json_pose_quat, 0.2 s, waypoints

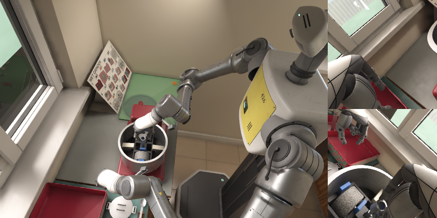R 527 7 239, 0 0 -100, 95 32 1, 10, tips 16 33 134, 16 69 135, 7 49 68, -11 46 60. L 631 226 201, 16 -6 -98, -93 34 -17, 19, tips 15 -26 134, 16 -76 135, 7 -46 80, -11 -44 71. Base. Camera 433 550 1101, 2 -65 -76, -99 -12 8
{"right": {"position": [0.527, 0.007, 0.239], "rotation": [0.001, 0.582, 0.813, 0.003], "gripper": 0.010, "thumb": [0.016, 0.033, 0.134], "index": [0.016, 0.069, 0.135], "middle": [0.007, 0.049, 0.068], "ring": [-0.011, 0.046, 0.060]}, "left": {"position": [0.631, 0.226, 0.201], "rotation": [0.048, -0.571, 0.816, -0.072], "gripper": 0.019, "thumb": [0.015, -0.026, 0.134], "index": [0.016, -0.076, 0.135], "middle": [0.007, -0.046, 0.080], "ring": [-0.011, -0.044, 0.071]}, "base": [0.000, 0.000, 0.000]}

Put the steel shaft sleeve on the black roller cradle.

{"right": {"position": [0.526, 0.006, 0.223], "rotation": [0.000, 0.582, 0.813, 0.004], "gripper": 0.000, "thumb": [0.017, 0.050, 0.129], "index": [0.019, 0.051, 0.130]}, "left": {"rotation": [0.049, -0.571, 0.816, -0.071], "gripper": 0.020, "thumb": [0.015, -0.025, 0.135], "index": [0.016, -0.077, 0.135]}}
